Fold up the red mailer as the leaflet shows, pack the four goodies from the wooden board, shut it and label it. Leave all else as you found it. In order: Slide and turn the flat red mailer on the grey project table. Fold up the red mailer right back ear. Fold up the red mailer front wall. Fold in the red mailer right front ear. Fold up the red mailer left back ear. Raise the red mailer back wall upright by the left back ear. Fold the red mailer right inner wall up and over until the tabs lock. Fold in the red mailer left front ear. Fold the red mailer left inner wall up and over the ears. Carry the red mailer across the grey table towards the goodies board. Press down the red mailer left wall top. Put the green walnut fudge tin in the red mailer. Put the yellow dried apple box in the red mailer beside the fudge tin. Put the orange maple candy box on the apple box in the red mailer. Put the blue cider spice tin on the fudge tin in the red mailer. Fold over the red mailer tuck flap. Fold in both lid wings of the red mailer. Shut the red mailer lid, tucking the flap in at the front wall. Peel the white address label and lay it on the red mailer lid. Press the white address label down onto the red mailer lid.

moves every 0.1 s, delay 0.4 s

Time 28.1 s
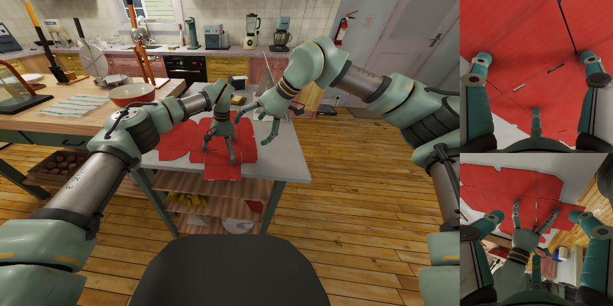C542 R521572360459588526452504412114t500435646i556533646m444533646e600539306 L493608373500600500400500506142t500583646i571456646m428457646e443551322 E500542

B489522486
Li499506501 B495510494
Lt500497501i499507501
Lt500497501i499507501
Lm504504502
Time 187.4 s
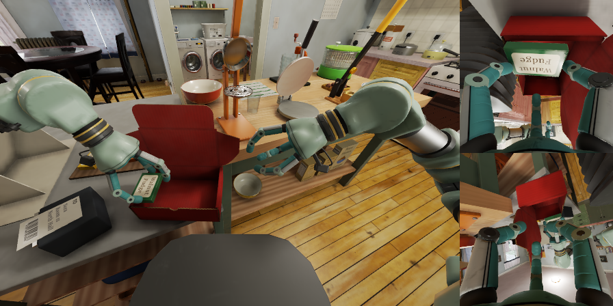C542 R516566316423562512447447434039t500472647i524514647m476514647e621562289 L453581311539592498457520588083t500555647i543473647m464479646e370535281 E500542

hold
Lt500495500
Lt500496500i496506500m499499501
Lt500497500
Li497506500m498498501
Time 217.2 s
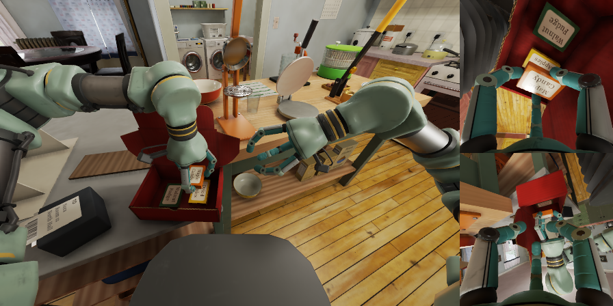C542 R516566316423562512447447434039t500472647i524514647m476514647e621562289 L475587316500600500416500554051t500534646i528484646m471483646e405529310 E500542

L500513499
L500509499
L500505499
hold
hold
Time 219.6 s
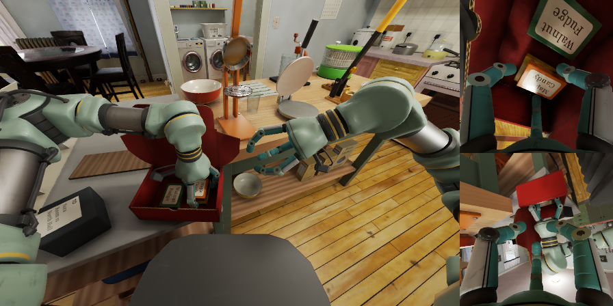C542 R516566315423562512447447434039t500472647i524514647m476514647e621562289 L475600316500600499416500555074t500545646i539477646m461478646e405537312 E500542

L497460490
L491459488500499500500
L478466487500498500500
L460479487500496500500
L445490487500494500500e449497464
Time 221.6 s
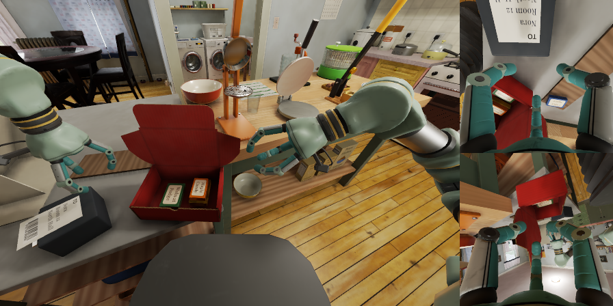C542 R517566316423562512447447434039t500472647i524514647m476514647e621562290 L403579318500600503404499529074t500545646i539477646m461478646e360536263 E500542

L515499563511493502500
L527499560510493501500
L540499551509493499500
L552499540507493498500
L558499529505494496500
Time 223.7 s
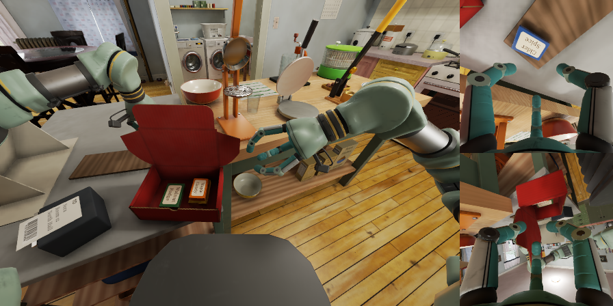C542 R516566315423562512447447434039t500472647i524514647m476514647e621562289 L430583365499598519400498503074t500545646i539477646m461478646e387534299 E500542

L502530492
L502524494499500500500
L501517497
L500509498
hold
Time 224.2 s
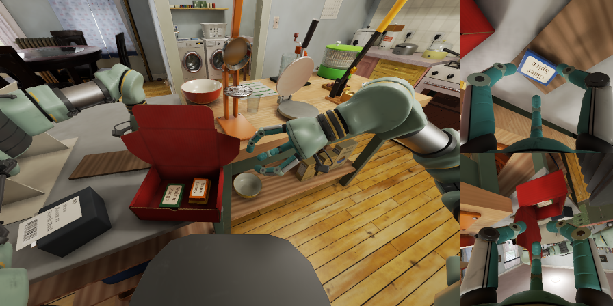C542 R516566315423562512447447434039t500472647i524514647m476514647e621562289 L428598360503600495400504504074t500545646i539477646m461478646e389541302 E500542

hold
hold
hold
hold
Lt500495500i496502500m504502500
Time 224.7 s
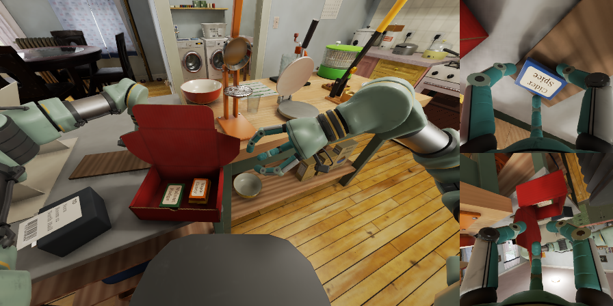C542 R517566315423562512447447434039t500472647i524514647m476514647e621562289 L428604359503600495400503503074t500545646i539477646m461478646e388544303 E500542

hold
Lt500495500i496502500m504502500
Lt500496500i496502500m504502500
Lt500496500i496502500m504502500
Lt500496500i496502500m504502500
Lt500501500i500501500m504502500
Lt500497499i495503499m504503499
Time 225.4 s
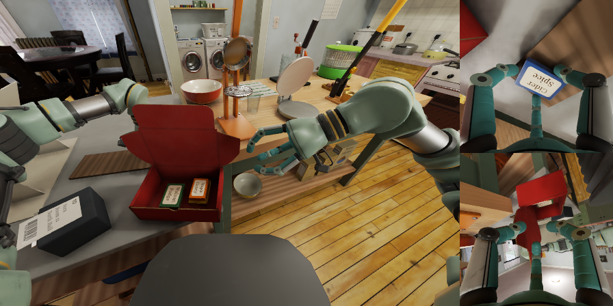C542 R517566315423562512447447434039t500472647i524514647m476514647e621562289 L428604359503600495400503503064t500540646i535480646m465480646e388544302 E500542

Lt500492498i490506497m509505497
Lt500488497i485508496m513508496
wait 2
Li488507497
hold
L500495499
L500488499
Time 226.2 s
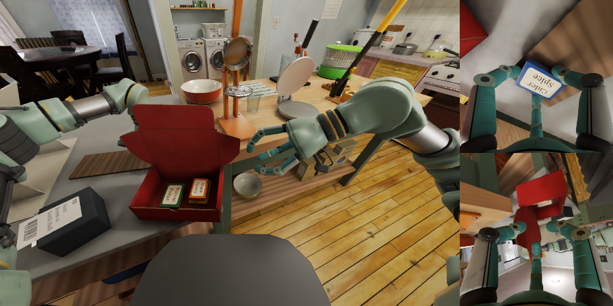C542 R516566315423562512447447434039t500472647i524514647m476514647e621562289 L429604359503600495400503503057t500537646i531482646m469482646e388544303 E500542

L499477501503500500500
L496466504508500501500
L491457506513500502500
L486451507517501503500
L475455502516503504500
L460466495511505505500
L447480485505506505500
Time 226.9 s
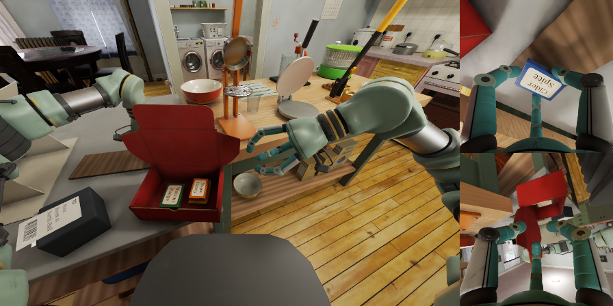C542 R516566315423562512447447434039t500472647i524514647m476514647e621562289 L427594361502600503400502504057t500537646i531482646m469482646e387539300 E500542

L443490476501508505500
L448494465498508504500
L457497454495509503500e473497461
L470497445492508502500
L482498439491508500500
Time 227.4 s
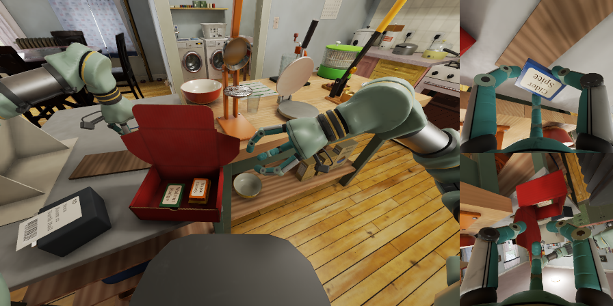C542 R517566315423562512447447434039t500472647i524514647m476514647e621562289 L409581359497598518401495511057t500537646i531482646m469482646e376533288 E500542

L496498437490508498500
L507499437490508497500i489508497m512509497
L520499439490508497500
L531498444491508498500
L543498452493509498500
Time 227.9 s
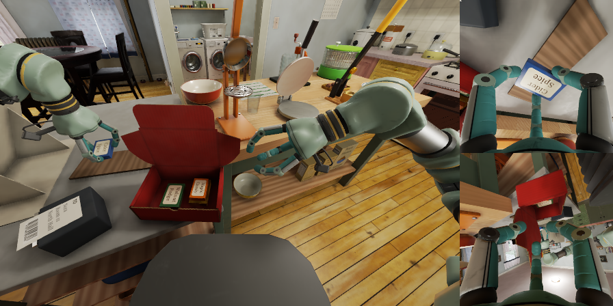C542 R517566316423562512447447434039t500472647i524514647m476514647e621562289 L396580336497600509403495524057t500537646i531482646m469482646e364534270 E500542

L552498460496509499500
L559498469498508499500
L562499478499508499500e518487532
L563499489500508499500
L563500501500508499500
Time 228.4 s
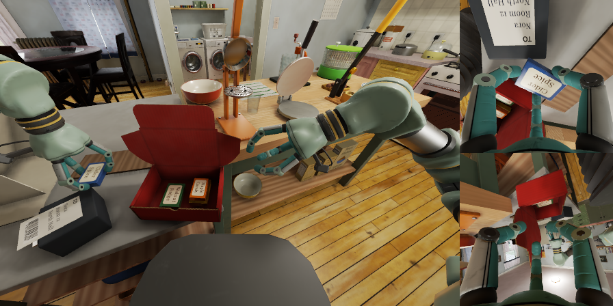C542 R517566316423562512447447434039t500472647i524514647m476514647e621562290 L410580312500600498407501537057t500537646i531482646m469483646e361535264 E500542

L562500510500507499500
L559501516500507499500
L551501516500506499500
L540500513500505499500
L526500508
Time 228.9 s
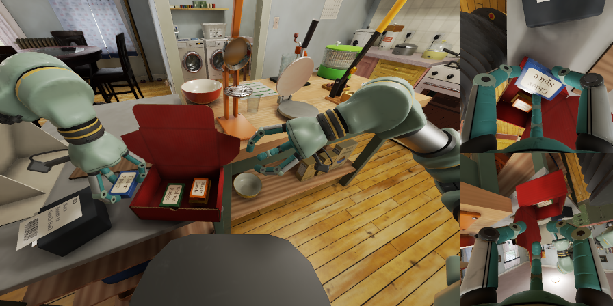C542 R517566316423562512447447434039t500472647i524514647m476514647e621562290 L436580308500600497412501548057t500537646i531482646m469483646e372529282 E500542

L513499504501502500500
hold
hold
L499499499500500499500m511509496
hold
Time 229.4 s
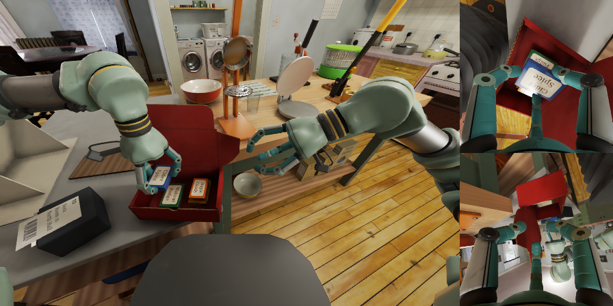C542 R516566316423562512447447434039t500472647i524514647m476514647e621562289 L453581313500600497416502554057t500537646i531482646m469483646e385527295 E500542

hold
L500505501
L500513504
L500524506
L499530505
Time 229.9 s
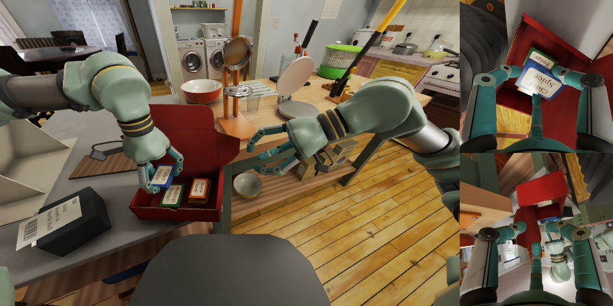C542 R517566316423562512447447434039t500472647i524514647m476514647e621562289 L453581313501600497416502554057t500537646i531482646m469483646e385527295 E500542

L499533503
L499532500
L500526499e501512504
L500519499e501509503
L500512499
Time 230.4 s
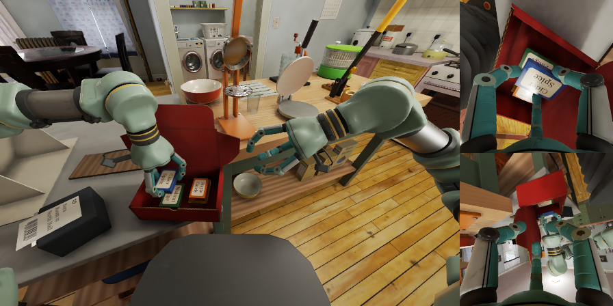C542 R516566316423562512447447434039t500472647i524514647m476514647e621562289 L453592316501600497416502554057t500537646i531482646m468483646e385533297 E500542

L500508499
L500505499
hold
hold
hold
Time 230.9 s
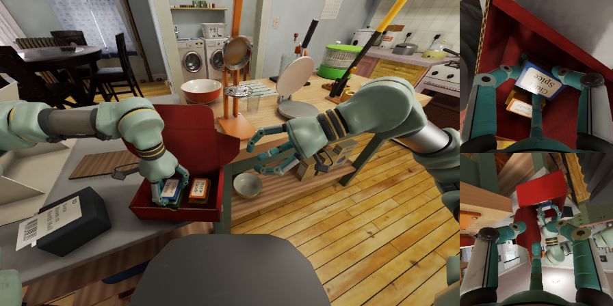C542 R516566316423562512447447434039t500472647i524514647m476514647e621562289 L453601316501600497416502554057t500537646i531482646m468483646e385538299 E500542

Lt500492499i492505498m509507497
Lt500497499i497502499m503502499
Lt500501500i501500500m499500500
Lt500502500i502499500m498499500
Lt500503500i503498500m497498500
Lt500503500i503498500m497498500
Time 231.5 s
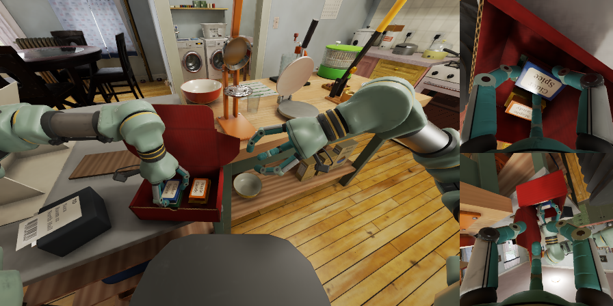C542 R516566316423562512447447434039t500472647i524514647m476514647e621562289 L453601316501600497416502554058t500538646i532482646m468483646e385538299 E500542

Li503498500m497498500
Lt500501500i503498500m498498500
hold
L500498499
L500497499
L500493499
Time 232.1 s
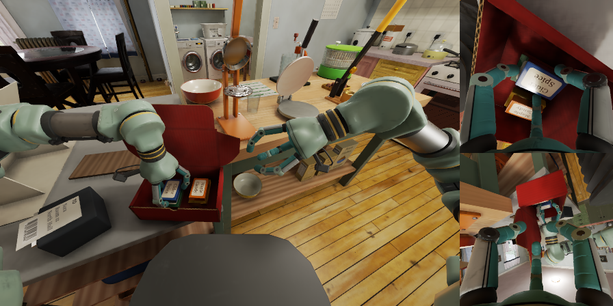C542 R516566316423562512447447434039t500472647i524514647m476514647e621562289 L453601316501600497416502554068t500542646i537479646m464479646e385538299 E500542

L500488499
L500482498
L500477497
L499469495
L500463492
L502458491
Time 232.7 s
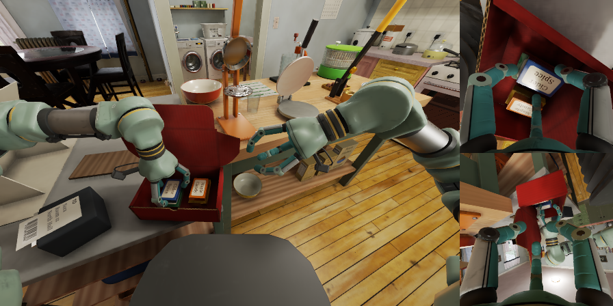C542 R516566316423562512447447434039t500472647i524514647m476514647e621562289 L453598316501600497416502554069t500542646i537479646m463479646e385536298 E500542

L508458491
L521461495
L533466499
L535474502
L529482502
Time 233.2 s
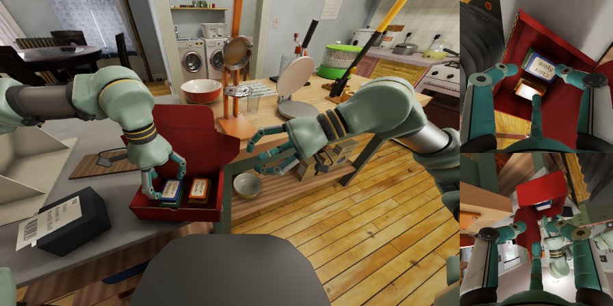C542 R516566316423562512447447434039t500472647i524514647m476514647e621562289 L454582313501600498416502554069t500542646i537479646m463479646e386527296 E500542

L516490501
hold
L501498499
hold
hold
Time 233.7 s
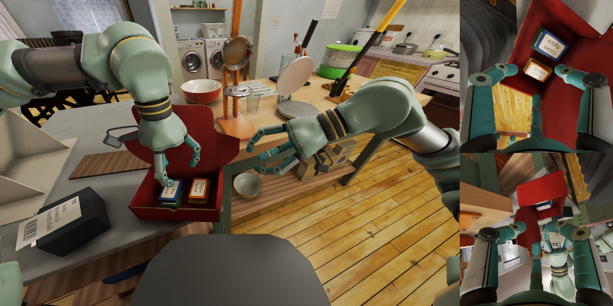C542 R516566316423562512447447434039t500472647i524514647m476514647e620562289 L466572313500600497416502554069t500542646i537479646m463479646e397520301 E500542

hold
B495504499
L499499499 B486511498
B475520497
B466527497
B459533496
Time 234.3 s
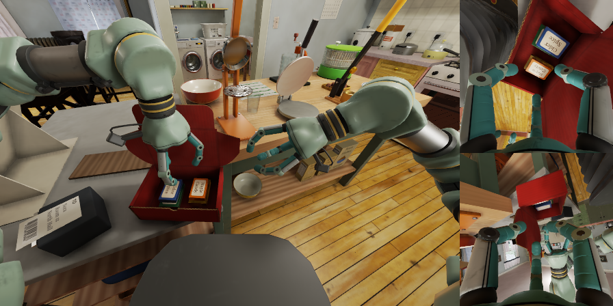C542 R516566316423562512447447434039t500472647i524514647m476514647e620562289 L467572313501600497416502554069t500542646i537479646m463479646e397520301 E500542

B454537495
B451540494
B450540494
B452538494
B456535495
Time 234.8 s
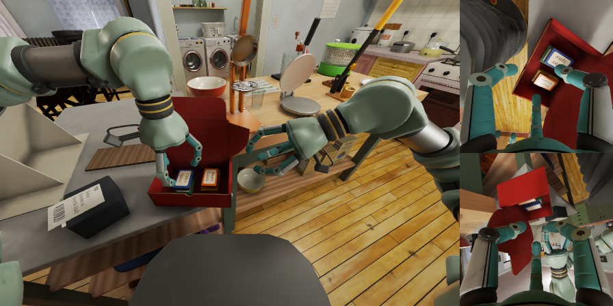C542 R516566315423562512447447434039t500472647i524514647m476514647e618561286 L466571313501600498416502554069t500542646i537479646m463479646e395520299 E500542

B462531496
B469525497
B478518498
B488510499
hold
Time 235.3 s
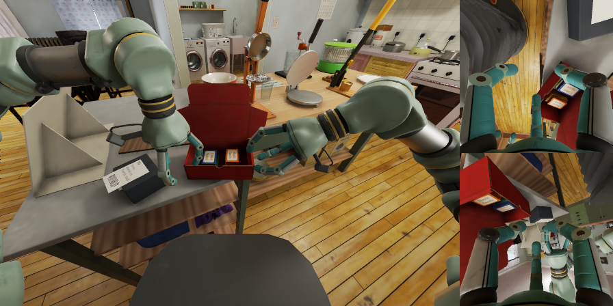C542 R517566316423562512447447434039t500472647i524514647m476514647e620562288 L467571314501600498416502554069t500542646i537479646m463479646e396520301 E500542

hold
hold
hold
hold
hold
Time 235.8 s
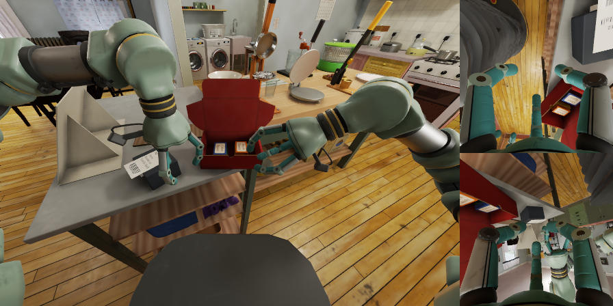C542 R517566316423563512447447434039t500472647i524514647m476514647e621562290 L467572314501600497416502554069t500542646i537479646m463479646e398520303 E500542

hold
hold
hold
hold
hold
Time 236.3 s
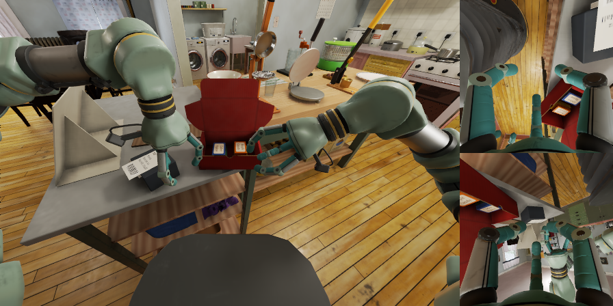C542 R517566316423562512447447434039t500472647i524514647m476514647e621562290 L467571313501600497416502554069t500542646i537479646m463479646e398520302 E500542

R503496506500501503500 L499501507501503499500t500496500i497502500m504502500
R508493516500502506500 L499503518501506497500t500488500i490506500m510506500
R515490528500504510500 L500507534502511495500m510506500
R519488537500505513500 L500510545502514494500t500493500i490505500m509505500
R522485543500505515500 L500512554503517493500t500493498i491505497m509505497
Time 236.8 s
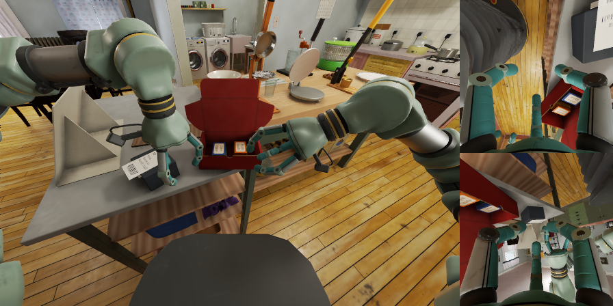C542 R517566316422562512447446434039t500472647i524514647m476514647e621562289 L467572314501600498417502555067t500542646i537479646m464479646e397520302 E500542

R523484545500505516500 L500513557504518492500t500498500i498501500m502501500
R523484546501506517500 L499513559504519492500t500494499i493504498m508504498
R523484546501506517500 L499513558504519492500t500487495i483509493m517510492
R523484546500506517500 L499514551504517493500t500498500i497501500m503501500
R523484546500506517500 L500516540503513494500t500505502i507496503m492495503
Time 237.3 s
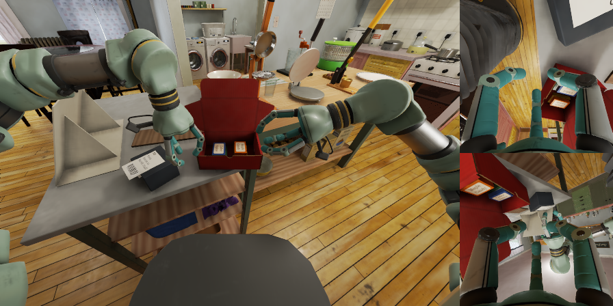C542 R525560332413546517455436438039t500472647i524514647m476514647e624568284 L467576334510599499431508572038t500528645i523487645m477487645e398525304 E500542

R522485546500506517500 L501520525502509496500
R520485546500506516500 L501523513m493496502
R515489547500505513500 L502525504501502499500
R509493547500504509500 L501526501
R502498547501502505500 L501526499
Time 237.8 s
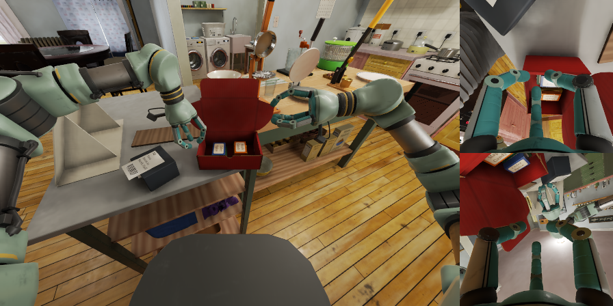C542 R535553354406522525467426441039t500472647i524514647m476514647e621575285 L468584355520598499450511586035t500526646i522487646m478487646e403532309 E500542

R497502546 L501526499
R495503538 L502524499
R496502528500501500500 L502521498
R498500515 L501513498
hold
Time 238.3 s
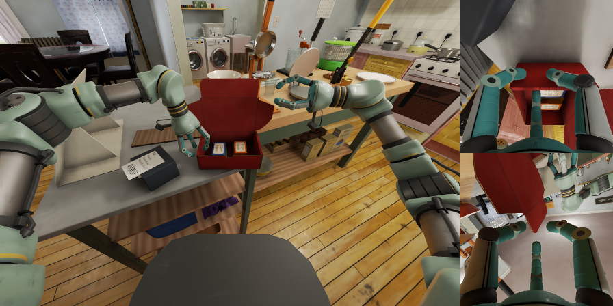C542 R540550375405509529475423442039t500472647i524514647m476514647e611576296 L469596357521598499452511587039t500528646i524486646m476486646e403540311 E500542

hold
hold
hold
R499499499
R498499499
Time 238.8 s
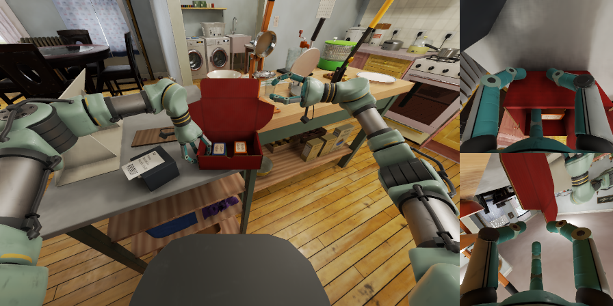C542 R539551383405509530475423442039t500472647i524514647m476514647e606573301 L469602356521598499452511587039t500528646i524486646m476486646e403543311 E500542

R497499499
hold
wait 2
Lt500497500i497502500m503502500
Lt500496500i496502500
Lt500496500i496502500m503502500
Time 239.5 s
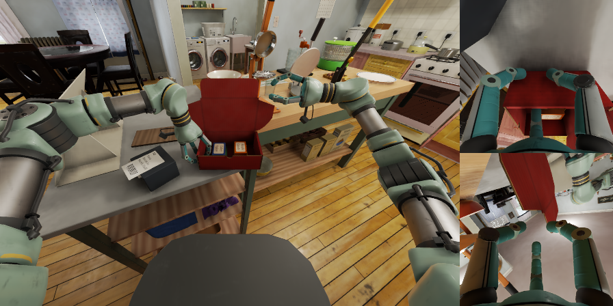C542 R539552383405509530475423442039t500472647i524514647m476514647e605573301 L469602357521598499452511587039t500528646i524486646m476486646e403543311 E500542

Lt500496500i496502500m503502500
Lt500496500i496502500m503502500
Lt500496500i496502500m504502500
Lt500496500i496502500m504502500
Lt500496500i496502500m504502500
Lt500496500i496503500m504502500
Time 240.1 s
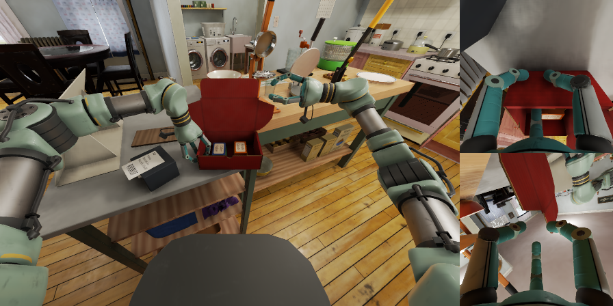C542 R539552383405509530475423442039t500472647i524514647m476514647e605573301 L469602357521598499452511587028t500521646i519489646m480489646e403543311 E500542

Lt500496500i496503500m504502500
Lt500496500i496503500m504502500
Lt500496500i496502500m499500500
Lt500495500i495502500
Lt500495500i495503500
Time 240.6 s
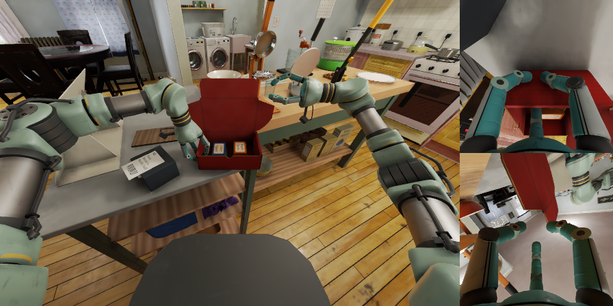C542 R539552383405509530475423442039t500472647i524514647m476514647e605573301 L469602357521598500452511587016t500515646i513492647m485491647e403543311 E500542

Lt500495500i495503500
Lt500494499i494503499
Li496501499m502501499
Lt500490494i486508490m515509492
Lt500481487i474515479m527516482
